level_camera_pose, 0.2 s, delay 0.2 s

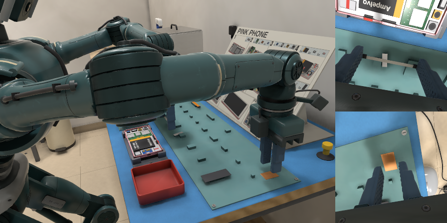R 194 339 458, 0 100 0, 27 0 -96, 25. L -31 316 669, 0 100 1, -31 -1 95, 83. Base. Camera 376, -3 40 92, 100 9 0
R548585365500600500527500404025 L492579417500600501469499595083 B500500500

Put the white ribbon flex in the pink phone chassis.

L476582405500600501469499595080
